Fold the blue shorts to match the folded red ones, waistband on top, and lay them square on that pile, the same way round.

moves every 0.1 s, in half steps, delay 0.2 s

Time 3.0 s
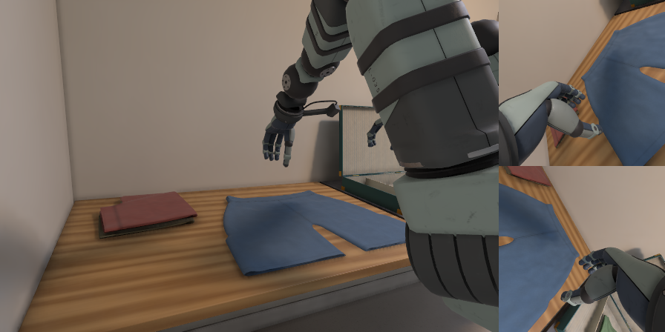C512 R609530482501600500434500575057t513505605i518575605m503575605r490574602e615467402 L528535419500600499520499402053t513493605i518428606m503426605r490426602e531462328

R464536525501492502500t500499500i500498500m500499500 L537532476500536500500i500497500m500499500
R462538526501492502500 L539532475500536500500i500495500
R462538526500492500500 L539534475500536500500
R464538528500492500500 L540534477500536500500
R464538528501492502500i500501500 L540534477500536500500
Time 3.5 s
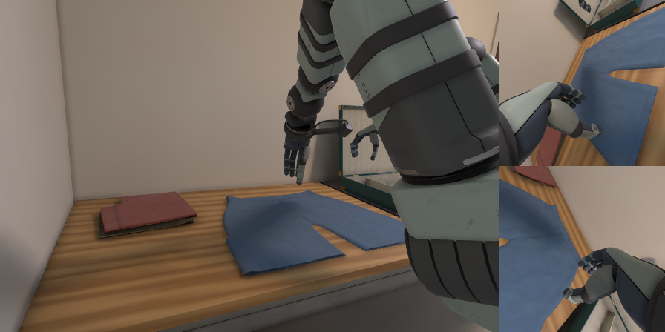C512 R600540489500600500429500570053t513507605i518573606m503573605r490574602e613474411 L537544414499600499489499401055t513495605i518427605m503426605r490426602e526464325

R464538528501492502500 L540534477500536500500
R464538528500492500500 L539532475502536499500
R464536525500492500500 L537532476502534499500
R466536524500494500500 L537532476500534500500
R467534526501494502500 L536530478498534501500
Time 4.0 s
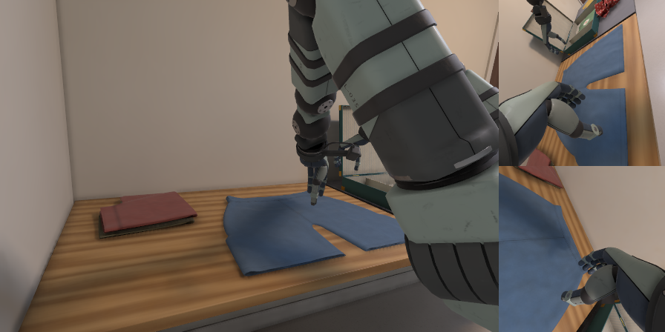C512 R588552498500600500423500564055t513505605i518573606m503573605r490574602e612482421 L549554407500600500454500411056t513495605i518427605m503426605r490426602e521467327

R467534523501492502500 L536530478500532500500
R470532523500494500500 L535528480499530498500
R471528522500494500500 L531526481500528500500
R473526518501494502500 L528524484500526500500
R475524517501494502500 L528522484500524500500
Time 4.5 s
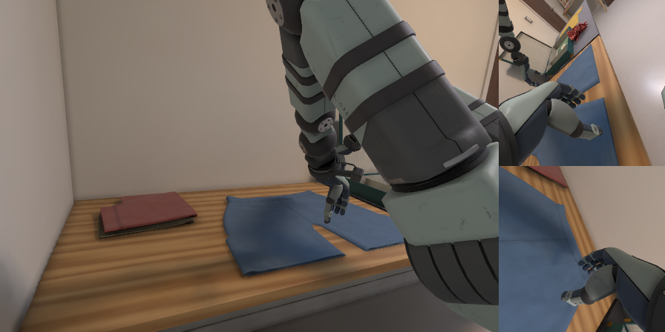C512 R580560504500600499420500559055t513505605i518573606m503573605r490574602e613493429 L557561403500600500432500427056t513495605i518427605m503426605r490426602e519470332

R478522514 L525520483500522500500
R481518515502496499500 L522516486500520500500
R486512508 L514512489500512500500
R496504501 L505504494500504500500
hold
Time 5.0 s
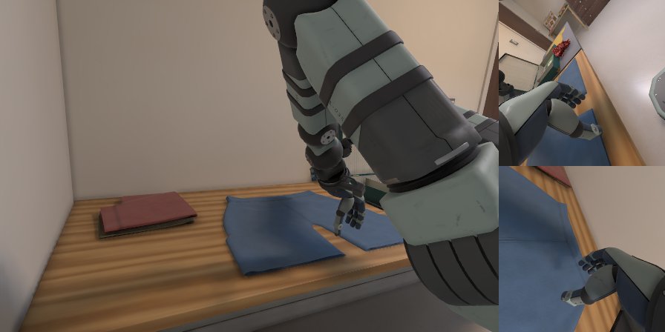C512 R575566509500600500417500556055t513505605i518573606m503573605r490574602e615501434 L563566399500600500419500441056t513495605i518427605m503426605r490426602e519472337

hold
hold
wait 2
R501498494
R500498493
hold
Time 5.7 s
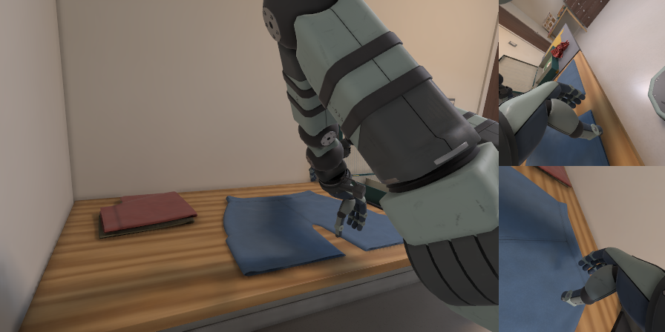C512 R575566509500600500417500556055t513505605i518573606m503573605r490574602e615501434 L563566399500600500419500441056t513495605i518427605m503426605r490426602e519472337

hold
hold
B503502503
B512508512
B524516523
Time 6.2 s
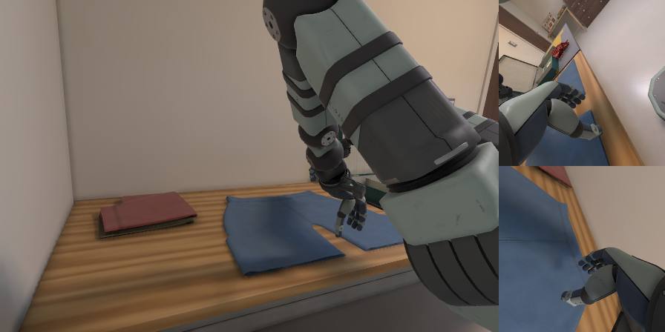C512 R573566508500600500417500555055t513505605i518573606m503573605r490574602e614501434 L563566399499600500420500440056t513495605i518427605m503426605r490426602e519472337

B535523533
B541528540
B544530543
B543529542
B539526538
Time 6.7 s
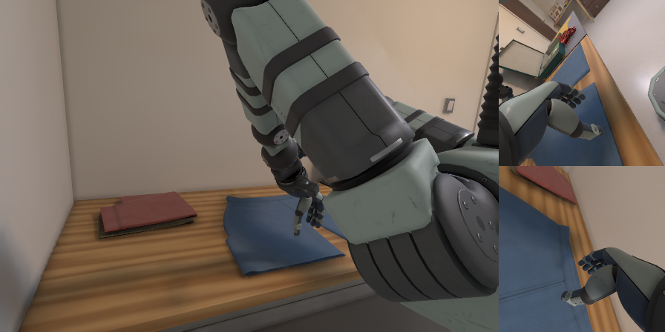C512 R529567509501600500411501545055t513505605i518573606m503573605r490574602e579501441 L532567400500600500428500431056t513495605i518427605m503426605r490426602e497472332

B531521531
B521514521
L506498498 B510506510
hold
hold
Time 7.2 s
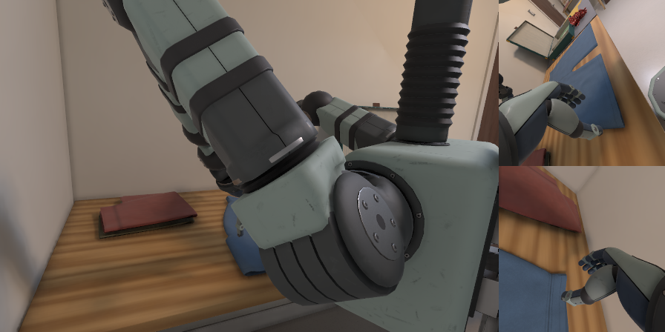C512 R494566505501600500407500536055t513505605i518573606m503573605r490574602e550500442 L508566396500600500435500424056t513495605i518427605m503426605r490426602e480472326

hold
hold
hold
hold
hold
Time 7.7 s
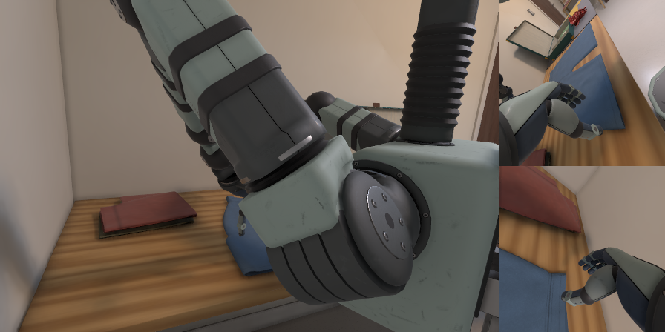C512 R495566506500600500407500536055t513505605i518573606m503573605r490574602e551501442 L509566397500600500435500424056t513495605i518427605m503426605r490426602e480472326

hold
hold
R499508498 L500508500
R498518501 L500520500
R498526504 L501528502
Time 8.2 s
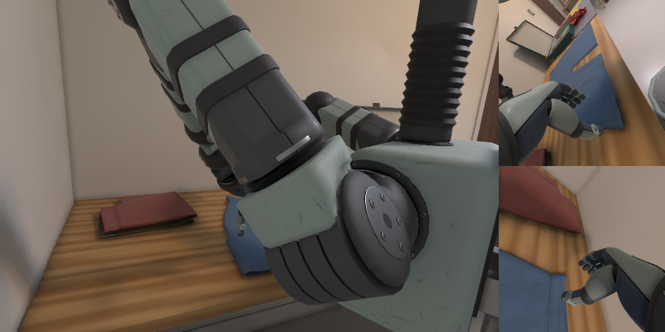C512 R495567506500600500407500536055t513505605i518573606m503573605r490574602e551502443 L509567397500600500435500424056t513495605i518427605m503426605r490426602e480472327

R496528505 L502530503
R497532502 L501532504
R497534502 L500536503
R495534504 L501538502
R494534505 L501536504
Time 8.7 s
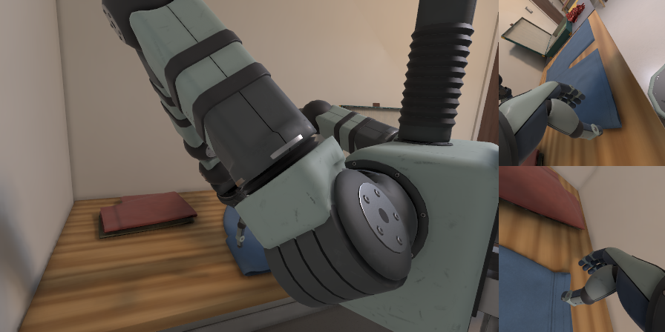C512 R494576507500600500407500536055t513505605i518573606m503573605r490574602e551508445 L509576398500600500435500424056t513495605i518427605m503426605r490426602e478477333

R496532505 L501534504
R498530504 L501532502
R498526501 L501526502
R499520498 L500520500500502500500
L500512500
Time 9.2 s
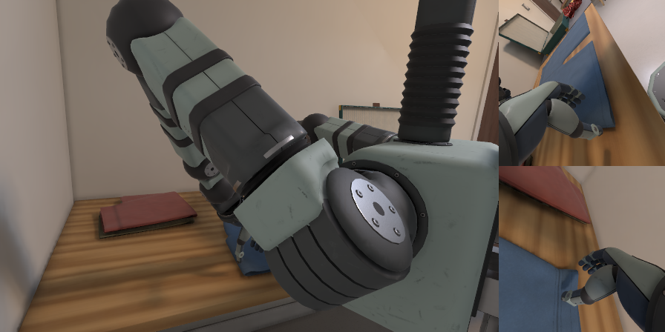C512 R492585509500600500407500536055t513505605i518573606m503573605r490574602e552517448 L510585400500600500435500424056t513495605i518427605m503426605r490426602e475483339

R500500497
hold
hold
L500498497
hold
L502498496
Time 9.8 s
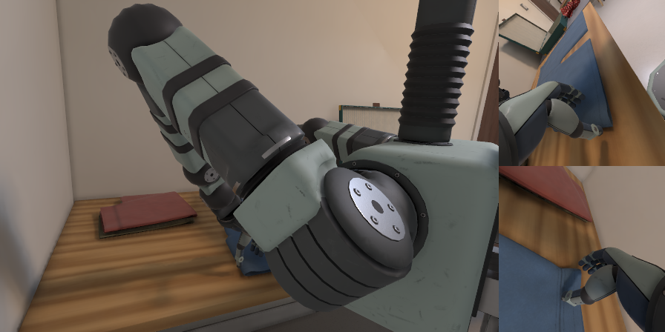C512 R492586510500600500407500536055t513505605i518573606m503573605r490574602e552518449 L509587400500600500434500425056t513495605i518427605m503426605r490426602e475484340

R502498493 L501498494
hold
L500498497
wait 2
R502502496 L499502498
R502504496 L499504498
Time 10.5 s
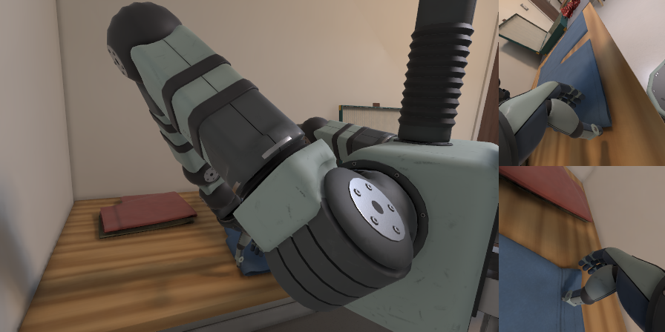C512 R492586509500600500407500536055t513505605i518573606m503573605r490574602e552518448 L510587399500600500434500425056t513495605i518427605m503426605r490426602e475484340

R502506496 L500506497
R502508496 L500508497
R502508496 L500508497
R500508497 L499506498
R500508497 L500506497
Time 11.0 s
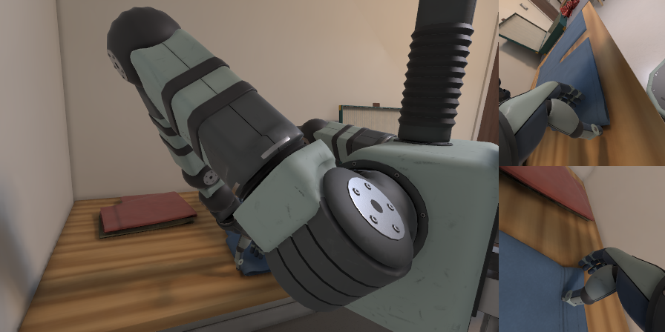C512 R492588509500600500407500536055t513505605i518573606m503573605r490574602e552519449 L509589399500600500434500425056t513495605i518427605m503426605r490426602e474485341

R502506496 L500506497
hold
hold
R502502496
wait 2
L500502500
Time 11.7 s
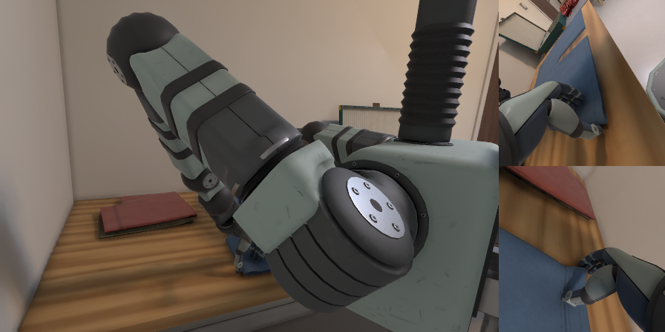C512 R492590510500600500407500536056t513505605i518573606m503573605r490574602e552521449 L509590399500600500434500425056t513495605i518427605m503426605r490426602e474486341

L500504500
R502502496
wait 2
Rt500499500
L502502499
hold
Li500499500
hold
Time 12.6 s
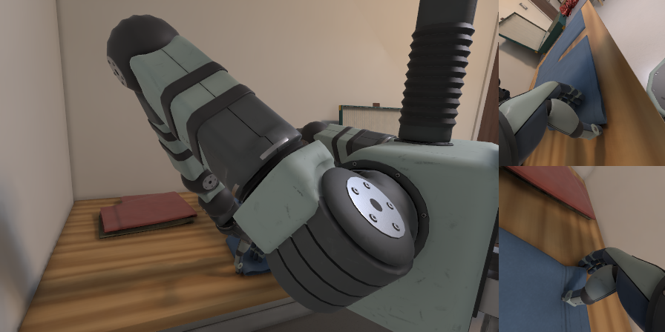C512 R492590510501600500407500536056t512505605i518573606m503573605r490574602e552521449 L509591399500600500434500425055t513495605i518427605m504427605r490426602e474487342

hold
R505502496t500503500i500497500m500496500r500497500 L503502500t500498500i500503500m500503501r500503500
R508502494t500507500i500494500m500493500r500493500 L504502502t500495500i500507500m500507501r500507500
R508502494t500509500i500491500m500490500r500490500 L505502504t500491500i500510500m500510500r500510500
R508502494t500511500i500490500r500489500 L505502504t500490500i500511500m500511500r500511500
R508502494i500495500m500495500r500495500 L504502502t500490500i500505500m500505500r500505500
R506502495t500504500i500495500m500496500r500496500 L504502502t500497500i500505500m500505500r500504500
R505504494t500504500 L504502502t500496500
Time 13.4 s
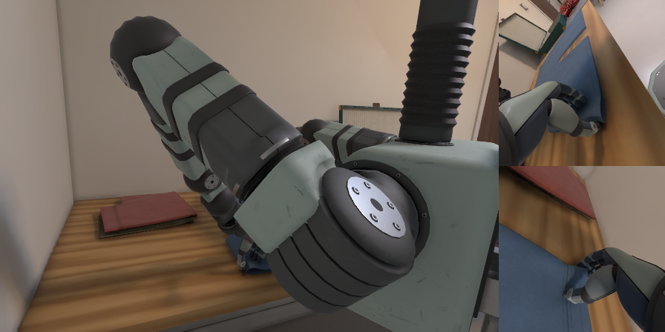C512 R494590509500600500407500536037t513513605i518563606m503563605r490562602e551518448 L510590401500600500434500425035t513485605i518437606m503437606r490438602e475487343

R505504494t500505500 L504502502t501488497i500509498m500505499r500505500
R508504494t501507499i500495499m500497499r500497500 L504502502t502474492i500515496m500508498r500507500
R508504494t502520495i500488497m500493498r500494500 L504502502t502475491i499515495m500509497
Rt503527491i499483495m500491497r500493500 Lt501490497i500507499m500506499r500505500
R500502497t502519495i499490498m500494499r500494500 Lt500502502i500501501r500505500
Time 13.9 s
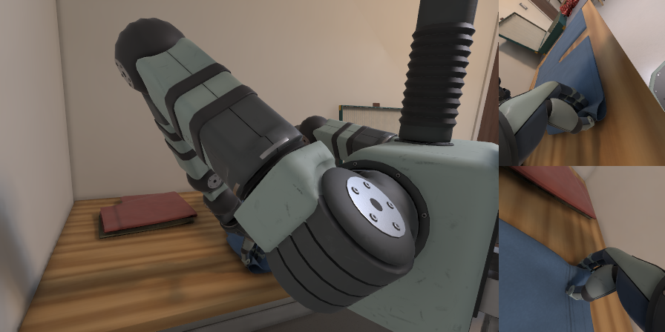C512 R495590508500600500407500536028t512518604i518558605m503559605r490559602e551516447 L511591402500600500434500425008t514467601i518450603m503443604r490444602e475487344

Rt500505499i500497500m500497500r500495500 Lt500505503i500500501m500501501
Rt499498502i500500501r500496500 Lt500505503m500501501r500504500
Rt499497502i500501501m500498501r500496500 Lt500505502i500499501r500503500
Rt499496502i500501501r500496500 Lm500502500r500503500
Rt499496502 Lt500503501m500502500r500503500
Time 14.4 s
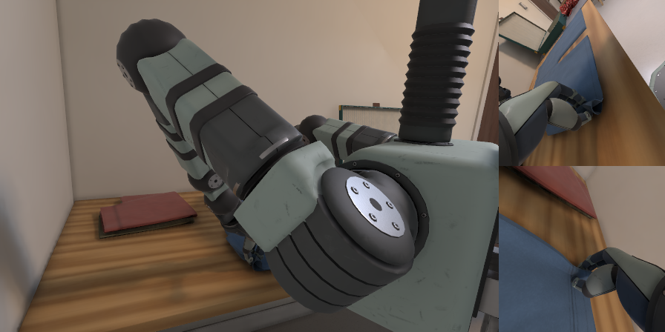C512 R495590508500600500407500536005t514533602i517548604m503553604r490550602e550516447 L511591402500600500434500425007t513469603i517451604m503447605r490450602e475487344

Rt499496501m500498500r500497500
Rt499496501 Lt500502500
Rt499496501 Lt500501500i500499501
Rt500501500i500498500m500497500 Lt500496499i500501500m500503500
Rt501513495i500491497m500494498 Lt501484494i500508497m500506498
Rt503524488i499484493m501491496r500499500 Lt503473487i499515493m500509496
Rt503529484i499483491m501490495r500498500 Lt504471484i499517492m501510496r500501500
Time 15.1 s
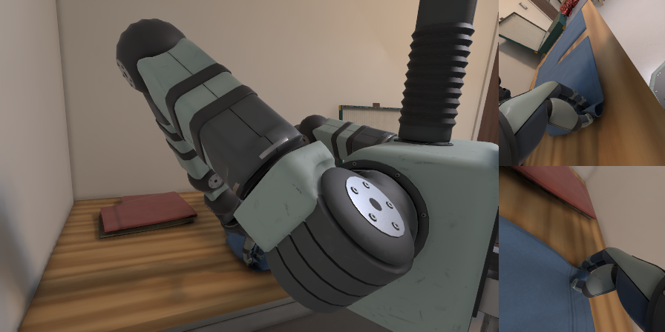C512 R495590508500600500407500536006t514531603i517548604m503550605r490546603e550516447 L512591402500600500434500425008t513471603i517452604m503448605r490453603e475487344

Ri500483492
Rm500490496 Lr500502499
Rt504527485i499481491r500498500 Lt504474484i499517492m500510496r500503499
Rm501489496
Rt504527484i498480490r500498500 Lt504473484r500503500
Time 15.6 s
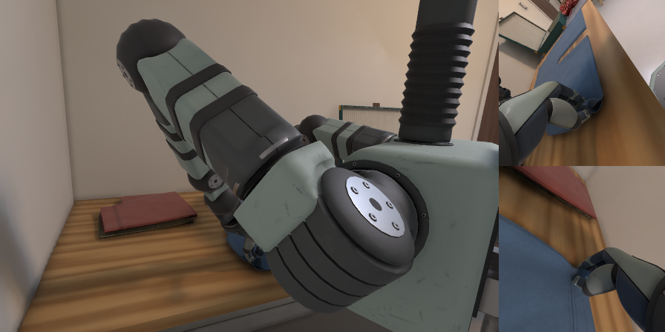C512 R495590508500600500407500536000t514535602i518547604m503548604r490544603e550516447 L511591402500600500434500425000t513464602i518454604m504451604r489453603e475487344

Rt504528484i498479490m501488495 Li500518492m500510496
Rr500498499 Lr500503499
Li500519491m501511495
Rt504529483i498478489m502488494r500498500 Lt505471483r501503499
Ri498477489m502488494
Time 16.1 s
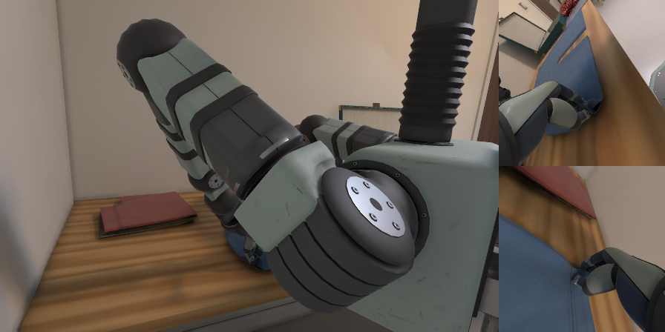C512 R495590508500600500407500536000t514535602i518547605m502547605r489541602e550516447 L512591402500600500434500425000t512465602i516455604m503452604r489455603e475487344

Lm500511495
R503494498 L502494499r500503499
R503486498t503530482 L504484499i499520490
R504476499m500488494r500499500 L506474501
R506468498 L507466500m500512494
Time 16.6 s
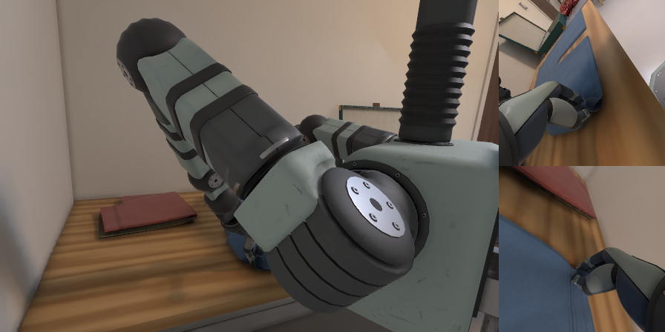C512 R496589508500600500407500536000t514535602i518546606m504546606r489540603e551515447 L512590402500600500434500425000t513464602i518454605m504452605r489457603e476486344

R509466498 L506464498
R506466498 L504464499
R504470499 L504468499
R504476499 L504474499
R504484499 L502484499
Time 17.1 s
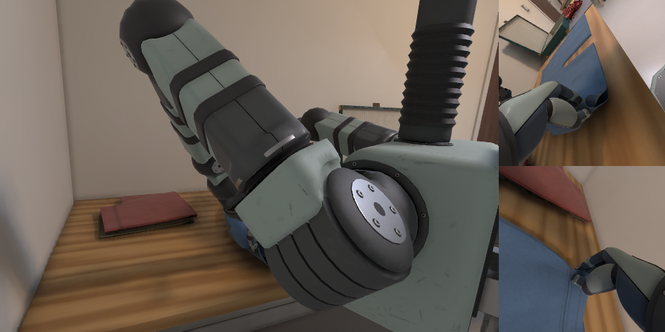C512 R497581509500600500407500536000t514535603i518546606m504546606r489539603e552510446 L513581403500600500434500425000t513464602i517454605m503453605r489457602e479480340

hold
hold
hold
hold
hold
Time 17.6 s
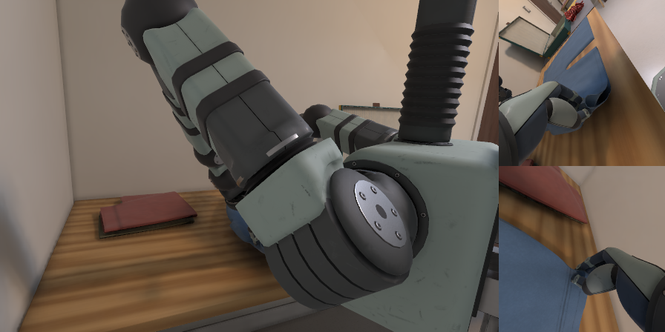C512 R497579509500600500407500536000t514535603i518546606m504546606r489539603e552509447 L513578403500600500434500425000t513464602i517454605m503453605r489457602e479479339

R505492496500500503500 L504484499
R509484498499500506500 L508468501
R511478501500500507500 L514458502
R513476500502500509500 L517456502
R514474502502500509500 L518452504
R514474502502500509500m500488493 L519446505
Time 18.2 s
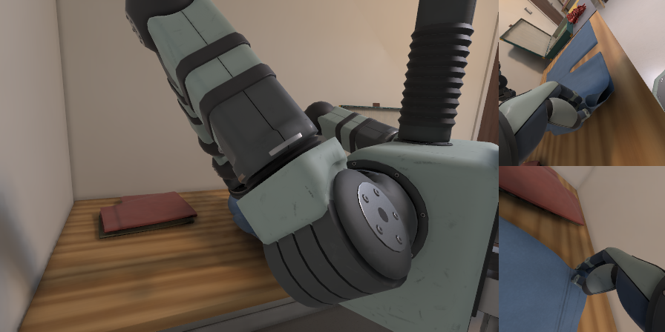C512 R499575510495600500407495536000t514535603i518546606m504546606r489539603e554506447 L516570404500600500434500425000t513464602i517454605m503453605r489457602e483474336

R518474504500500510500 L525444509
R521474504500500510500i497477488r500499499 L530444510
R522472506500500510500t504529483i497475488m502493497 L533444510
R523474507501500512500 L536444510
R525474506501498512500t504529482 L538446514e519488498
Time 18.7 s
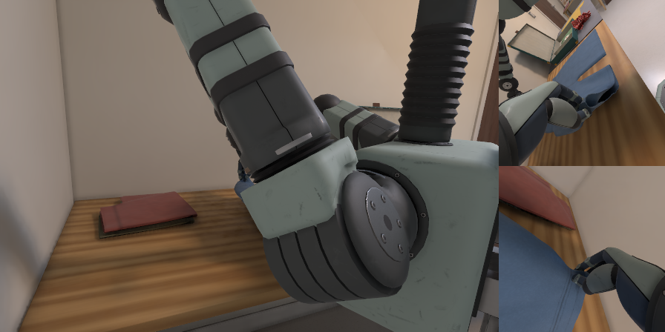C512 R504568512485599501408486536000t514537602i519547606m502540603r489538602e558501448 L524554408500600500434499425000t513464602i517454605m503453605r489457602e490468332

R525476506501498512500t504530481i497474487m502492496 L542448515
R526478508501500512500t504531481 L545450516
R526480508501500512500 L548454516
R528480506500498510500 L548458516
R526482508500498510500 L546462517
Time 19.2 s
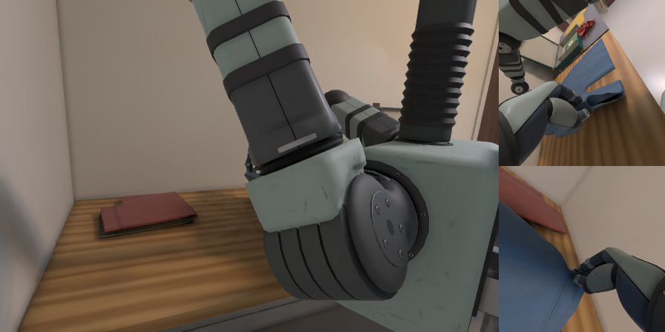C512 R510563514475597501409476535000t514536603i519546607m506541604r489538602e564499450 L534542412500600500434499425000t513464602i517454605m503453605r489457602e497464332

R523486507500498510500 L545466516
R522488506500500510500 L545472516
R524488504502500509500 L542476515
R521488504502498509500 L538478514
R518492504500498507500 L533482510
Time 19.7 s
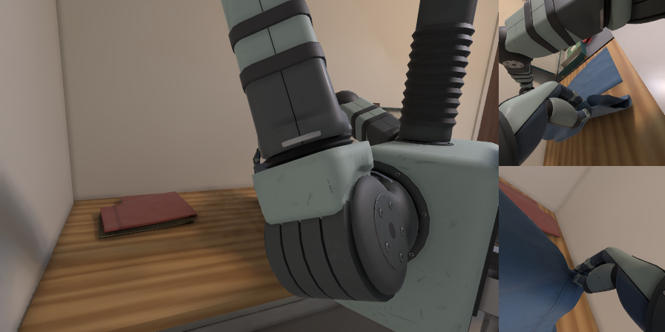C512 R517559517466594501412467534000t514536603i519546607m506541604r489538602e571499453 L548533418500600500434499425000t513464602i517454605m503453605r489458602e505462336

R514494502499500506500 L529486508
R507496500 L518492504
R503496498501500502500
hold
hold
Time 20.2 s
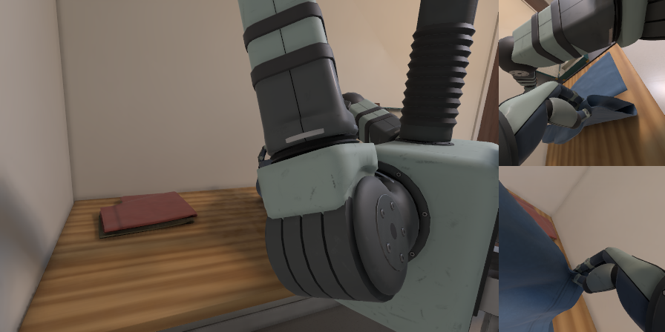C512 R520558518462593501413464533000t514536603i519546607m506541604r489538602e575500455 L553531420500600500434500424000t513464602i517454605m503453605r489458602e509462338

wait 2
R500498497
R499498498 L501496494
hold
L499498496
hold
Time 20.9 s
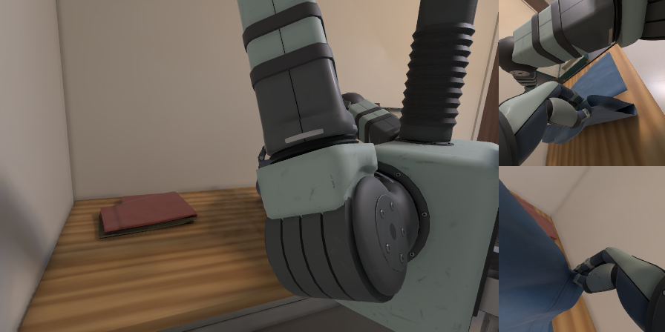C512 R520558519462593501413464533000t514536603i519546607m506541604r489538602e575500455 L553531420500600500434500425000t513464602i517454605m503453605r489458602e509462338

hold
hold
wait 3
B500499500
B496492500
B490480500
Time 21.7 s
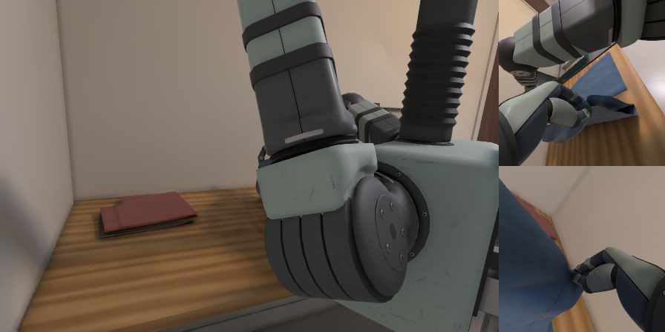C512 R520558519462593501413464533000t514536603i519546607m506541604r489538602e575500455 L552531420500600500434500425000t513464602i517454605m503453605r489458602e509462338

B483467500
B478457499
B476454499
B478457499
B483464500
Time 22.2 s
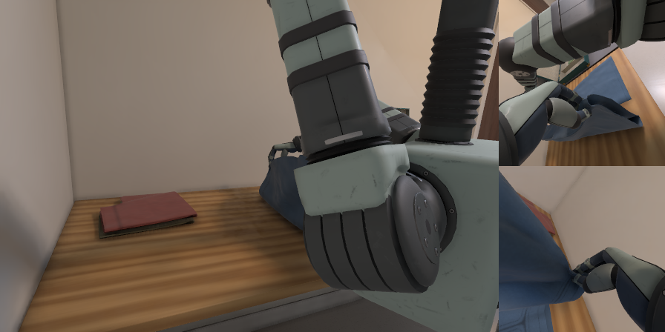C512 R536558525462593501413464533000t514536603i519546607m506541604r489538602e594500463 L569531427500600500434500425000t513464602i517454605m503453605r489458602e528462346

B489476500
B495491500
hold
hold
hold
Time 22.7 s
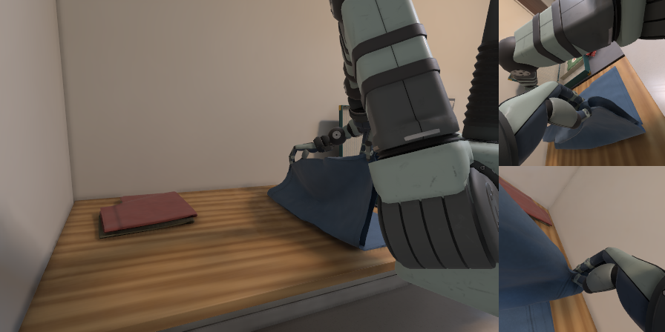C512 R550558531462593501413464533000t514536603i519546607m506541604r489538602e605500467 L583531433500600500434500425000t513464602i517454605m503453605r489458602e538462350

hold
hold
hold
hold
hold
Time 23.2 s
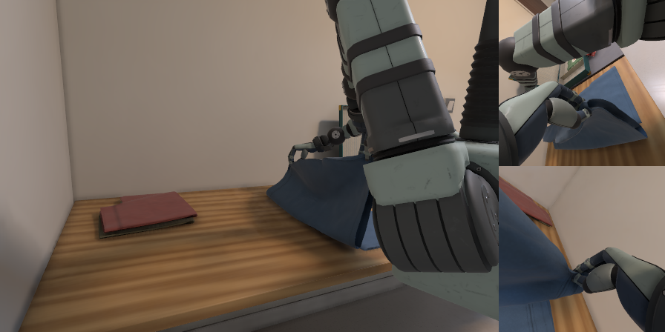C512 R551558531462593501413464533000t514536603i519546607m506541604r489538602e605500467 L583531433500600500434499425000t513464602i517454605m503453605r489458602e539462351

hold
hold
hold
hold
hold
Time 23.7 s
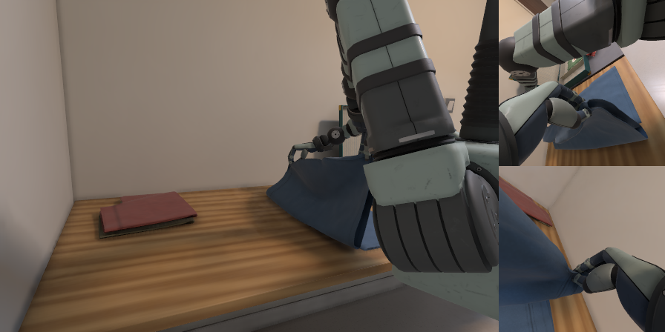C512 R550558531462593501413464533000t514536603i519546607m506541604r489538602e605500467 L583531433500600500434500425000t513464602i517454605m503453605r489458602e539462351

hold
hold
hold
hold
hold
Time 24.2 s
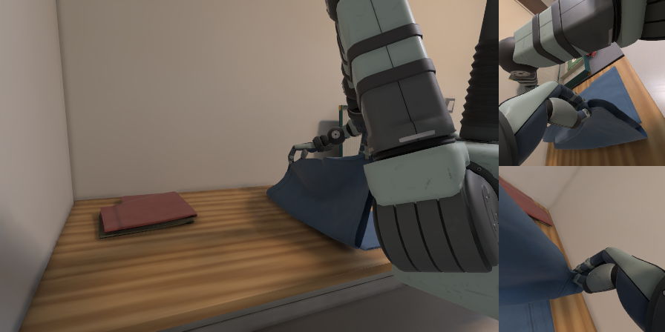C512 R550558531462593501413464533000t514536603i519546607m506541604r489538602e605500467 L583531433500600500434500425000t513464602i517454605m503453605r489458602e539462351

hold
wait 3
R499498496 L499498496
R498498494 L498498494 B500499500
R495496494 L496498495 B499498500
R495498494 L495498494 B499497500
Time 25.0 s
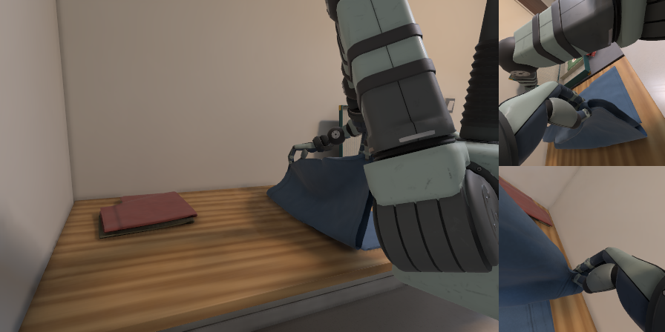C512 R550558531462593501413464533000t514536603i519546607m506541604r489538602e605500467 L582531432500600500434500425000t513464602i517454605m503453605r489458602e538462350

R495498494 L495498494 B499496500
R494498492 L494498492 B499496500
R491498492 L491498492 B498495500
R489498489 L489498489 B498494500
R489496489 L489498489 B498493500
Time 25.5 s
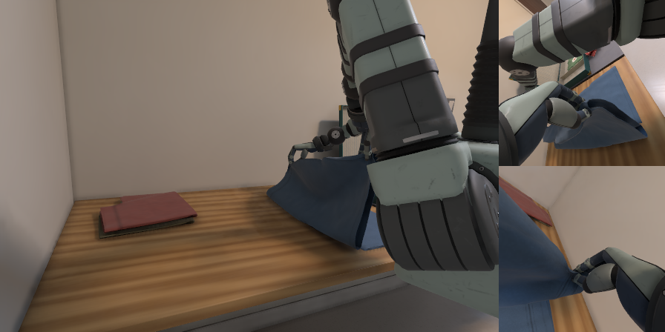C512 R550558531462593501413464533000t514536603i519546607m506541604r489538602e605499468 L583531433500600500434500425000t513464602i517454605m503453605r489458602e539462350

R488498491 L489498489 B498493500
R484498489 L486498488 B497492500
R485498487 L483498488 B497492500
R483496485 L483498488 B497491499
R483498485 L483498485 B497490499
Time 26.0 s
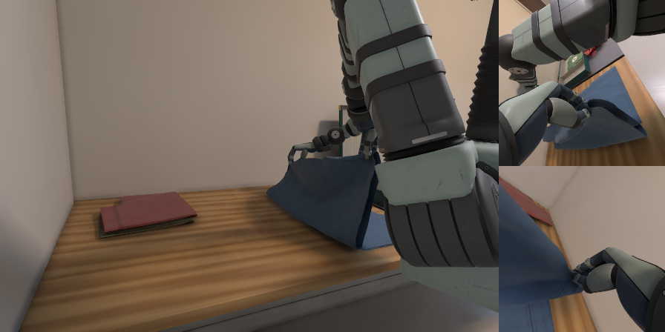C512 R550558531462593501413464533000t514536603i519546607m506541604r489538602e606498468 L582531433500600500434500425000t513464602i517454605m503453605r489458602e541461350

R482498486 L482500486 B496490500
R482498486 L481500485 B496489500
R478496484 L479498483 B496488500
R477496483 L479498483 B496488500
R478498484 L478498484 B496488500
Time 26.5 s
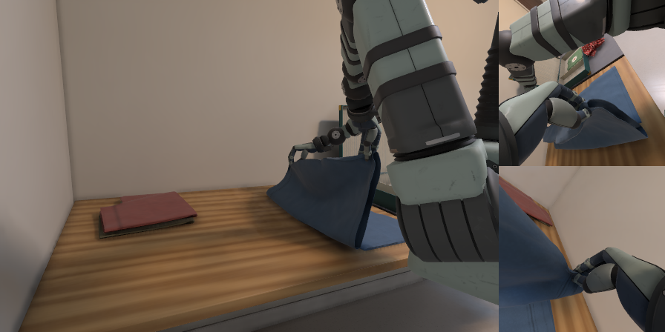C512 R550558531462593501413464533000t514536603i519546607m506541604r489538602e608496469 L582531432500600500434500425000t513464602i517454605m503453605r489458602e543461349

R477498483 L475498481 B496487500
R475498481 L475498481 B496486500
R475498481 L477498483 B495486500
R475498484 L474498482 B495486500
R474496482 L473498481 B495486500
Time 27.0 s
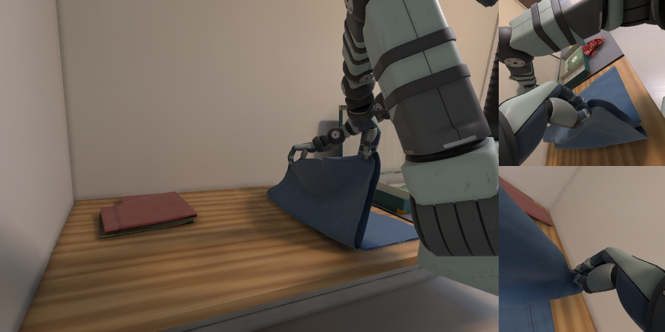C512 R550558531462593501413464533000t514536603i519546607m506541604r489538602e610495470 L582531432500600500434500425000t513464602i517454605m503453605r489458602e546461348

R471498479 L473498481 B495485499
R471498479 L473498481 B495485499
R474498482 L474498480 B495484500
R473498481 L473498481 B495484500
R471498479 L470498480 B494484500
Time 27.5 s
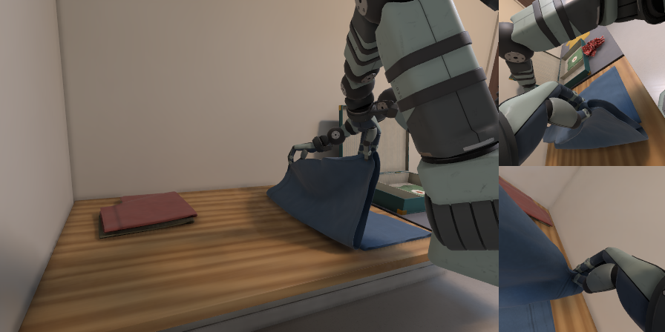C512 R550558531462593501413464534000t514536603i519546607m506541604r489538602e613494471 L582531432500600500434500425000t513464602i517454605m503453605r489458602e550461347

R471498479 L471498479 B494484500
R471496479 L470498478 B495484500
R471496479 L471498479 B495484500
R470498480 L470500480 B494484500
R470500480 L471498479 B494483499
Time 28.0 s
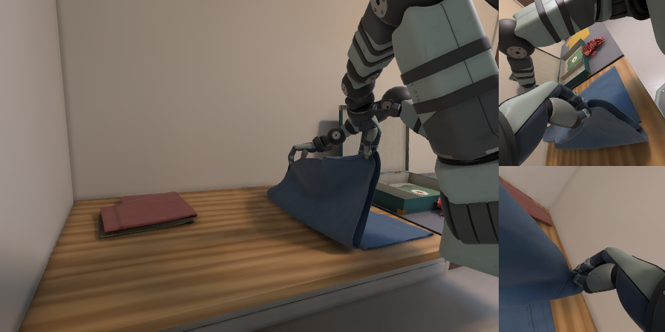C512 R550558531462593501413464533000t514536603i519546607m506541604r489538602e617493472 L582531432500600500434500425000t513464602i517454605m503453605r489458602e554462346

R471498479500500500500 L473498478 B495483499
R473498481 L473498481 B495484500
R470498480 L471500482 B494484500
R470498480 L470498480 B494484500
R474498480 L471498479 B495484500
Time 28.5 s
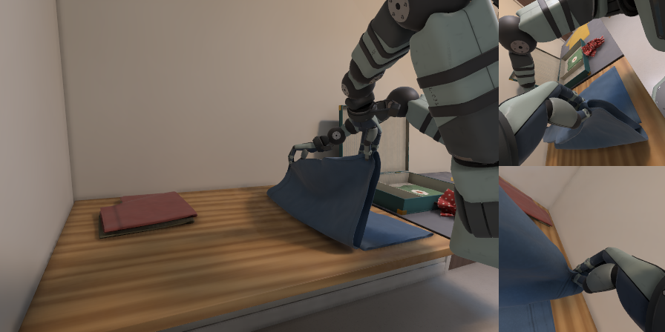C512 R550558531462593501413464534000t514536603i519546607m506541604r489538602e621493473 L582531432500600500434500425000t513464602i517454605m503453605r489458602e560464345

R475498481 L473498481 B495484500
R471498482 L474498482 B495484500
R472498484 L474498482 B495485500
R475498481 L474498482 B495485499
R475498481 L474498482 B495486499
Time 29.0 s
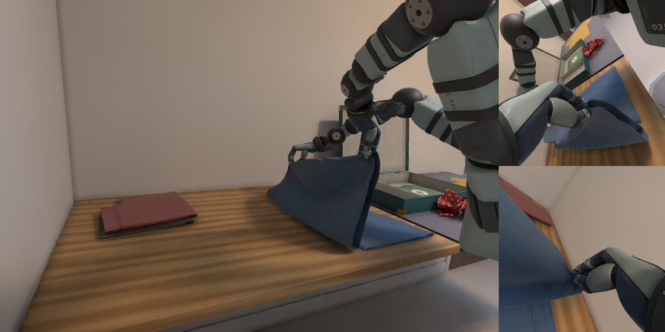C512 R550558531462593501413464534000t514536603i519546607m506541604r489538602e626494474 L582531432500600500434500425000t513464602i517454605m503453605r489458602e566465344

R477498483 L477498483 B495486500
R477498483 L477500483 B495486500
R476498486 L477498483e487510487 B496486500
R479498486 L479498486 B496487500
R479498486 L479500486 B496488500
